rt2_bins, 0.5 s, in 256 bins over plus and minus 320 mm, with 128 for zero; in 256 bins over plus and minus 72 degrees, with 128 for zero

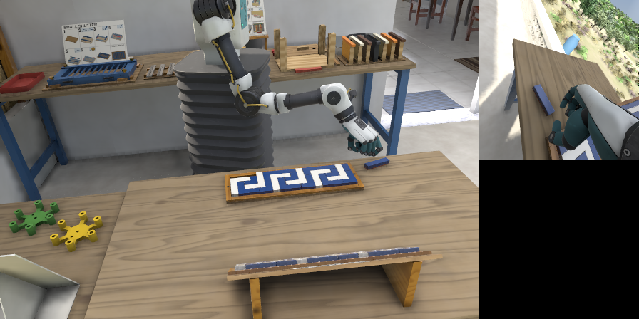R 537 -311 870, 0 2 -100, 92 -39 -1, 16, tips 17 25 106, 17 69 107, 7 44 74, -10 40 66, -22 39 59. Base. Camera 481 -1437 1536, -27 81 -52, 96 27 -8

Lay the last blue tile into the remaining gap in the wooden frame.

0 146 135 123 127 128 80 211 128 128 128 128 128 128 128 128 128 128 128 128 128 128 128 128 128 128
